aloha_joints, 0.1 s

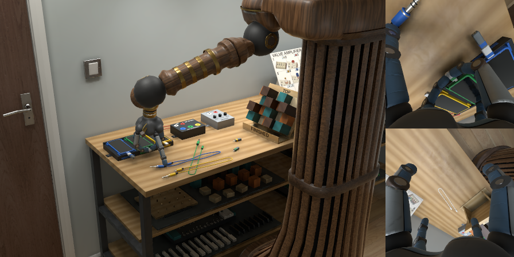R joints 100 83 -89 134 86 -96 -57, 411 -496 283, 0 0 -100, 0 100 0, 195, tips 0 -110 179, 109 0 179, 0 109 179, -109 0 179. L joints 86 74 -116 112 60 -68 -54, 528 479 23, 11 0 -99, -1 100 0, 8, tips 0 13 162, 136 -1 165, 0 -15 163, -132 0 168. Torso joints 405. Base. Camera -1158 1356 938, 77 -51 -39, -55 -83 -1
[1.496, 1.293, -2.027, 1.947, 1.054, -1.180, -0.950, 0.04, 0.000, 0.013, 0.162, 0.136, -0.001, 0.165, 0.000, -0.015, 0.163, -0.132, 0.000, 0.168, 1.749, 1.443, -1.546, 2.331, 1.494, -1.677, -0.994, 1.00, 0.000, -0.110, 0.179, 0.109, 0.000, 0.179, 0.000, 0.109, 0.179, -0.109, 0.000, 0.179, 0.405, 0.000, 0.000, 0.000]

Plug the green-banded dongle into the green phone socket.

[1.491, 1.287, -2.025, 1.937, 1.044, -1.167, -0.956, 0.00, 0.000, -0.010, 0.139, 0.128, 0.000, 0.170, -0.001, 0.022, 0.124, -0.124, 0.000, 0.173, 1.745, 1.444, -1.546, 2.328, 1.495, -1.677, -0.993, 1.00, 0.000, -0.110, 0.179, 0.109, 0.000, 0.179, 0.000, 0.109, 0.179, -0.109, 0.000, 0.179, 0.404, 0.000, 0.000, 0.000]
